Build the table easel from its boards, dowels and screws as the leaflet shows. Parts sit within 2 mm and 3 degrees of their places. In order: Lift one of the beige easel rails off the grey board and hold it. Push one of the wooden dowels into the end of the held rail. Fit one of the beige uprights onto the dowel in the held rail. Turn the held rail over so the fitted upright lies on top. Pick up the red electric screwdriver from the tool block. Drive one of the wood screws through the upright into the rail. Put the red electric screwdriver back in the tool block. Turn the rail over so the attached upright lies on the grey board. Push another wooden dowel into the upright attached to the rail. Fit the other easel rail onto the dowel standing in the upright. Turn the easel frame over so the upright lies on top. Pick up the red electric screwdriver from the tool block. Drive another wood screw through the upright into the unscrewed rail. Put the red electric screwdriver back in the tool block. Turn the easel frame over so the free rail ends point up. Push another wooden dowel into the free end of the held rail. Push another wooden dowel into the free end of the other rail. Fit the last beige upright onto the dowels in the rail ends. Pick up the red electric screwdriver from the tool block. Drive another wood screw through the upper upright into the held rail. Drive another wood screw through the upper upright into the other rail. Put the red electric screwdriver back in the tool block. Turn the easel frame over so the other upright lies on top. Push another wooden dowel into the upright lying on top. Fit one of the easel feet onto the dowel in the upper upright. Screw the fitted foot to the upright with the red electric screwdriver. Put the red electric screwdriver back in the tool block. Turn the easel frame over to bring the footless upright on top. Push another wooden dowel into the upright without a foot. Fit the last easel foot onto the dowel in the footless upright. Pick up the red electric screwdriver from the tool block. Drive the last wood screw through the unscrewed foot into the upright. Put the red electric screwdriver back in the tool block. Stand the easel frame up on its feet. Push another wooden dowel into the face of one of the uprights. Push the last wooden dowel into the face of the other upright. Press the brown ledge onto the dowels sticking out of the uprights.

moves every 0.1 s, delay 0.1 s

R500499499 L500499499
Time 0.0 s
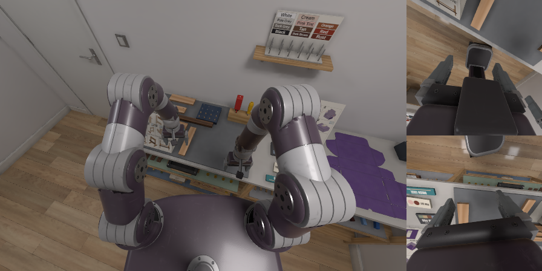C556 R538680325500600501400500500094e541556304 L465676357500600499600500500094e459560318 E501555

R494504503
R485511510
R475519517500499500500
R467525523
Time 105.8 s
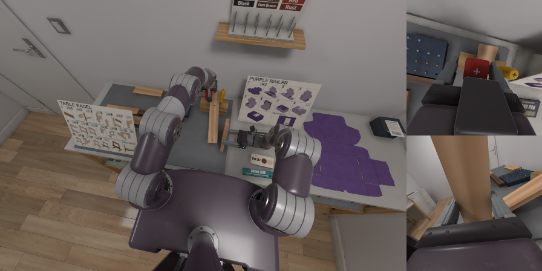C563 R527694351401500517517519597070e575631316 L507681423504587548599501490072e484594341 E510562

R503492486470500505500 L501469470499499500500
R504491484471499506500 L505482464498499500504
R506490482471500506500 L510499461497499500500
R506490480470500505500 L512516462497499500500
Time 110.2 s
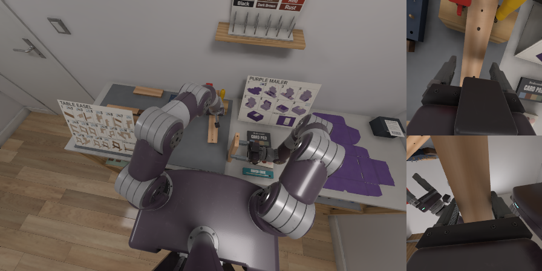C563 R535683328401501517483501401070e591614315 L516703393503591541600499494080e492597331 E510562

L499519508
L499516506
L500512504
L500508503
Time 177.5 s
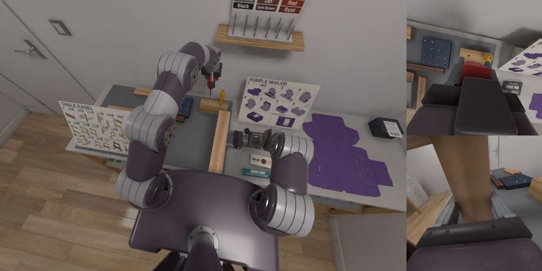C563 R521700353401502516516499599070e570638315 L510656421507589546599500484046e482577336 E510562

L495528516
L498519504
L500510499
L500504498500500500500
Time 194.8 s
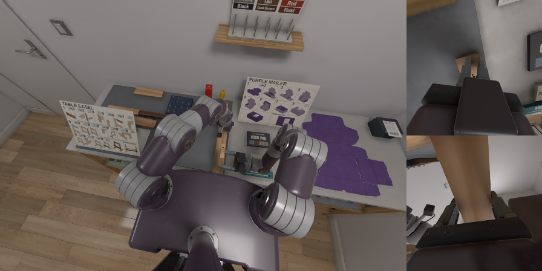C563 R520696320401498517483501401070e581629317 L535722378513597521583501445018e502610332 E510562

R503500500 L497487497498500499503
R513500497499500500500 L486472497500499499500
R524499492 L471467491502499499503
R532493489 L460471486503498499500
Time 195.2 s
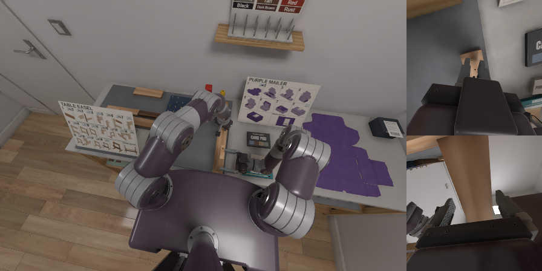C563 R525696317402499517483499402094e586629312 L528713374514597521584500445023e498597330 E510562

R535484491500500500500 L454477485502497500504
R522469496 L452480486502497500500
R507455500 L451481487502497500504e470476491
R499449501 L450482487502497500500
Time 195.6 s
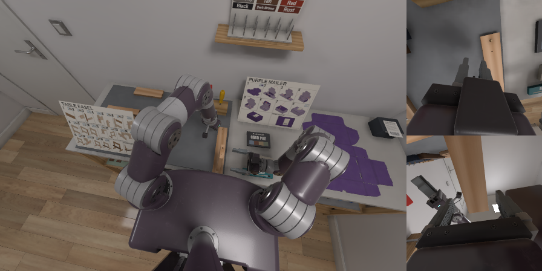C563 R535684316402499518482499402094e596616309 L508703369513596526586502449031e487584329 E510562

R498448500 L450482487503497500504
R499448500 L451480487503497500500
R499449499 L451480486503497500504
R499457499 L451481486502497500500
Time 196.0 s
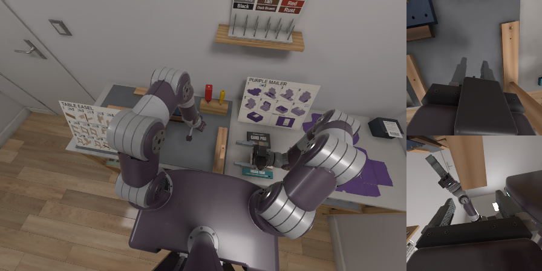C563 R536661316402500518482499402094e595593308 L487695363513594531588503453039e474573325 E510562

R499468500 L452481487502497500504
R499480500 L451481487503497501500
R499490499 L451481486503497501504
R499495499 L451480486503497500500
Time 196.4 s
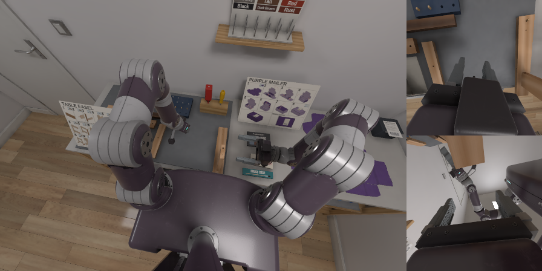C563 R536652316402499518482499402094e594584306 L467687358512593535590505457047e459565321 E510562

L451480486503497500504
L452481486503497501500
L451480486503496501504
R500500499 L452480486502496500500
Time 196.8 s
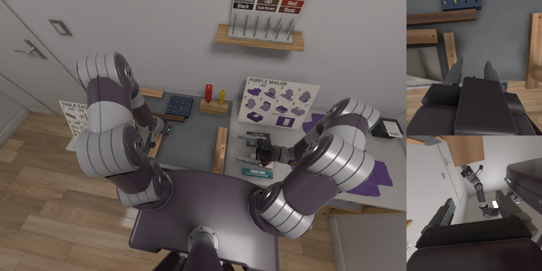C563 R536652317402499517483499402094e594584306 L446678352511591541592507461056e444557314 E510562

L451480486502497500504
L451481486503497501500
L452481486503497501504
L452480486503497500500
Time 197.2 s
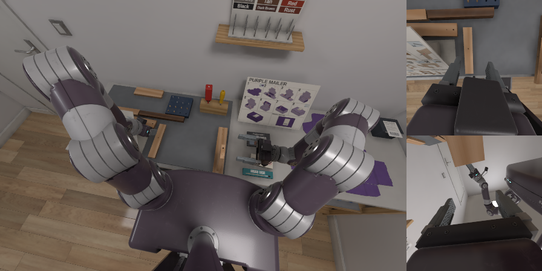C563 R536652317402499517483499402094e594584307 L426670346509589545593508465064e431551305 E510562

L451479485502496500504
L451480485502496500500
L452481486503497500504
L452480486503497501500
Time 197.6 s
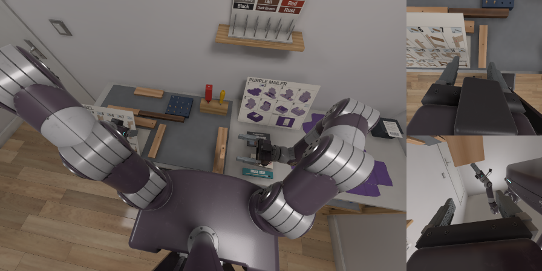C563 R536652317402499517483499402094e594584307 L405661340508587549595508470072e420546296 E510562

L452480485503497501504
L452480485502497500500
L453480486502497500504
L453480486503496500500
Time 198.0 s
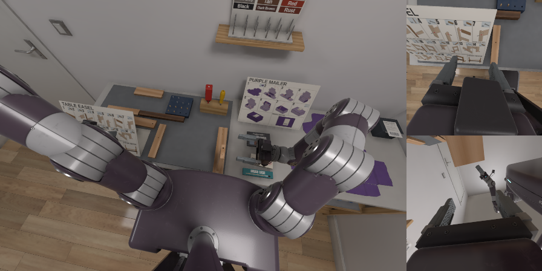C563 R536652317402499517483499402094e594584307 L384652334506585553596509474080e415544288 E510562

L453480486503496500504
L453480486503497500500
L454480486503497500504
L454480486502497500500
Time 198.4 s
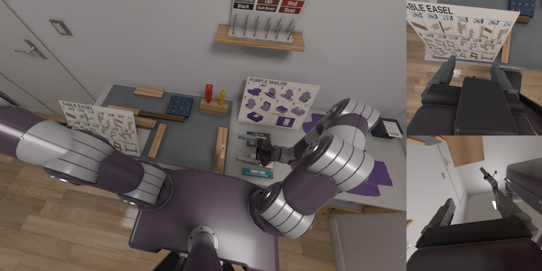C563 R536652317402499517483499402094e594584307 L363644328504582557597509479088e408547282 E510562

L454480486502497500504
L453480486503496501500
L456481487503497501500
L463483489503497500500
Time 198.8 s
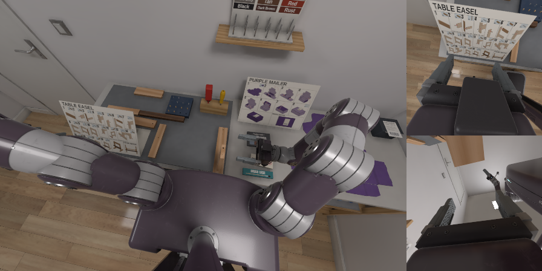C563 R536652317402499517483499402094e594584307 L343635322502580560598510484092e401553278 E510562

L473488492
L484492495502499501500
L493495498
hold
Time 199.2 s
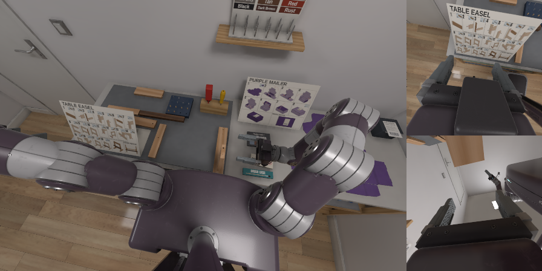C563 R536652317402499517483499402094e595584307 L334632320501578562598510486092e397557276 E510562

hold
L501499500
hold
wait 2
L502499499
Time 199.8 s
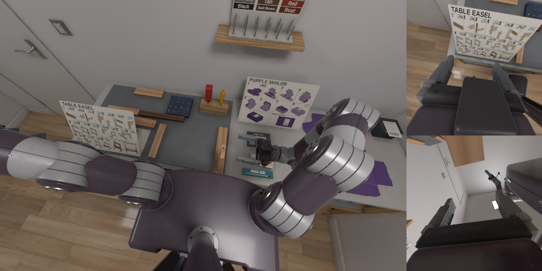C563 R536652317402499517483499402094e594584307 L334632320501578562598510486092e396557276 E510562

R502500500 L503499499
hold
hold
hold
B497503500
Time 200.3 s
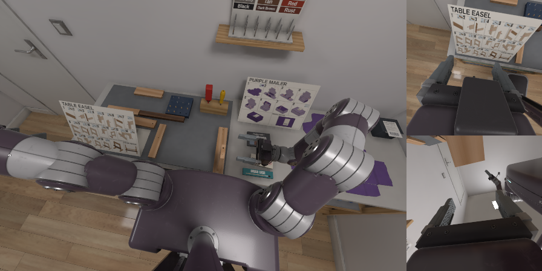C563 R536652317402499517483499402094e594585307 L335632320501578562598510486092e397557276 E510562

B487510500
R500499498 B475518500
B465526501
B460530501
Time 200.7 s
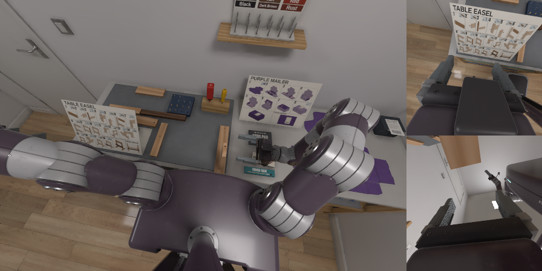C563 R535652316402498517483499401094e590584302 L334631318500578562598511486092e392557271 E510562

B462528501
B469523501
B480515500
L508496506 B492506499
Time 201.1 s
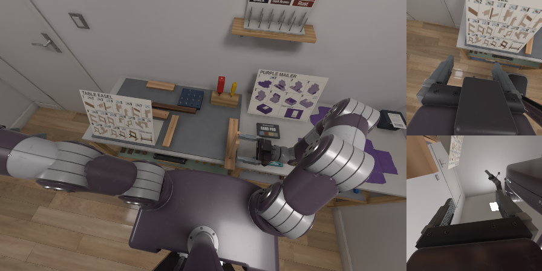C563 R537651318402499517483500402094e597585308 L336632321501578563598510486092e399557278 E510562

B497504493
B495510482
B491518470
B487525460
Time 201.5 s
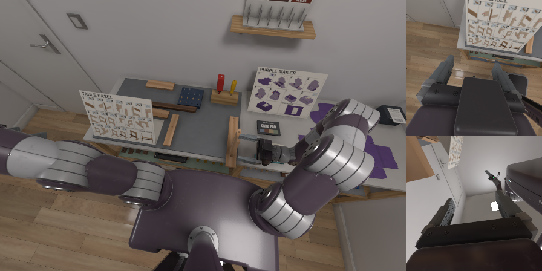C563 R535652316402498517483499402094e591585304 L334631319500578562598511486092e393557276 E510562

B483531451
B480536442
B479540436
B478543430
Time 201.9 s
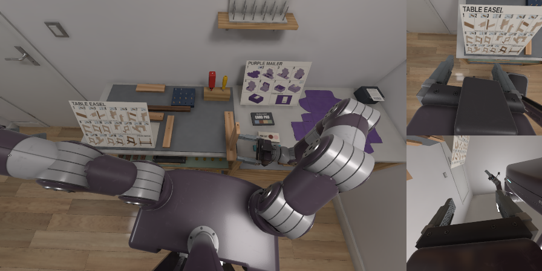C563 R536652317402499517483499402094e594585304 L335632320501578563598510486092e395557278 E510562

B477546425
B477548423
B477547425
B477546426
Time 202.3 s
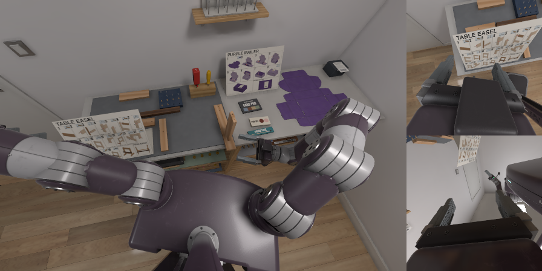C563 R536652317402499517483499402094e593585304 L335632320501578562598510486092e395557279 E510562

B477545428
B478543432
B481538439
B484532447
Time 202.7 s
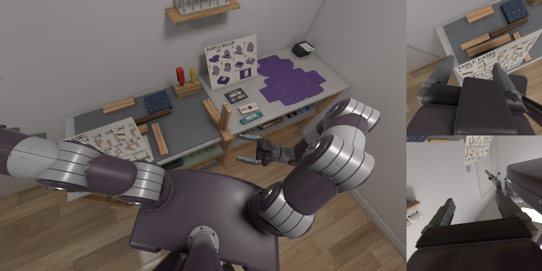C563 R536652317402499517483499402094e594585305 L335632320501578562598510486092e396557278 E510562

B486527456
B488521465
B492514476
B496507488
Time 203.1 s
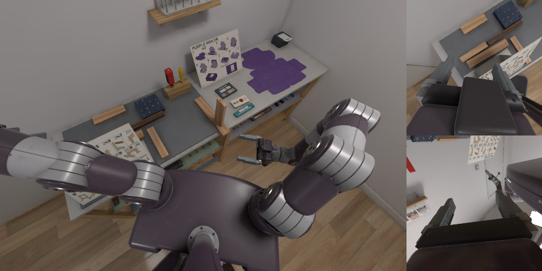C563 R537652317402499517483499402094e595585306 L335632320501578562598510486092e398557277 E510562

B497503494
B494504490
B488507480
B482511469
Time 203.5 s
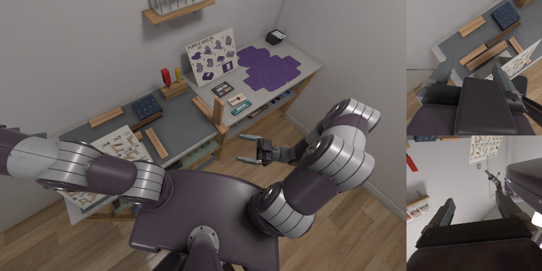C563 R536652317402499517483499402094e594585304 L335631319501578562598511486092e396557275 E510562

B477516458
B472520449
B467523441
B464525435
